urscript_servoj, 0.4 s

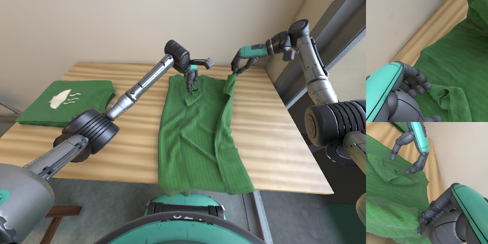R joints 72 23 -21 44 78 -86 -73, 674 -212 914, 12 21 -97, 26 94 24, 0, tips 15 38 125, 22 51 126, 4 49 126, -12 47 122, -28 49 110. L joints 63 10 -47 78 30 -75 26, 634 -9 863, -2 -3 -100, -95 33 1, 46, tips 15 -17 124, 21 -77 125, 4 -77 125, -12 -78 121, -28 -79 109. Torso joints 211. Base. Head 3 46. Camera 150 4 1248, 57 4 -82, 5 -100 -1
servoj([1.2636, 0.3997, -0.3709, 0.7740, 1.3652, -1.5019, -1.2805]) # right
rq_move(255) # right
set_thumb([0.015, 0.038, 0.125]) # right
set_index([0.022, 0.051, 0.126]) # right
set_middle([0.004, 0.049, 0.126]) # right
set_ring([-0.012, 0.047, 0.122]) # right
set_little([-0.028, 0.049, 0.110]) # right
servoj([1.0987, 0.1813, -0.8223, 1.3532, 0.5294, -1.3158, 0.4482]) # left
rq_move(134) # left
set_thumb([0.015, -0.017, 0.124]) # left
set_index([0.021, -0.077, 0.125]) # left
set_middle([0.004, -0.077, 0.125]) # left
set_ring([-0.012, -0.078, 0.121]) # left
set_little([-0.028, -0.079, 0.109]) # left
set_torso([0.211])
set_base([0.000, 0.000, 0.0000])
set_head([0.0507, 0.7981])

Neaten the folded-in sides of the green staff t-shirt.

servoj([1.2855, 0.4078, -0.3663, 0.7279, 1.3673, -1.5151, -1.3143]) # right
set_thumb([0.021, 0.083, 0.099]) # right
set_index([0.018, 0.024, 0.112]) # right
set_middle([0.005, 0.036, 0.118]) # right
set_little([-0.028, 0.050, 0.109]) # right
servoj([1.0881, 0.1681, -0.8642, 1.3026, 0.5177, -1.2485, 0.4651]) # left
rq_move(133) # left
set_thumb([0.015, -0.016, 0.124]) # left
set_little([-0.028, -0.080, 0.109]) # left
